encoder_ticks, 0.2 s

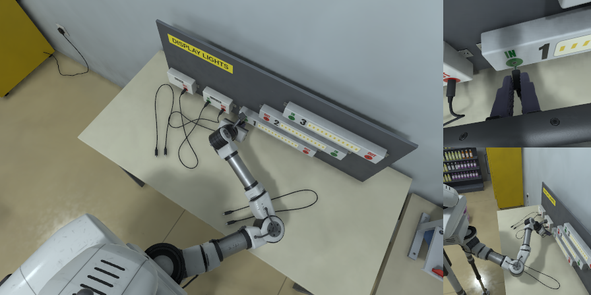R joints 35 76 -76 113 -141 87 61, 836 167 77, 73 9 -68, 12 -99 0, 11. Torso joints 538. Base. Camera 349 -134 1116, 31 26 -91, 63 -77 -1
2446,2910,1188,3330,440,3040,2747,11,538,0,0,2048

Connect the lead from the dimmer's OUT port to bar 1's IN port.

2441,2912,1190,3314,441,3031,2740,0,538,0,0,2048
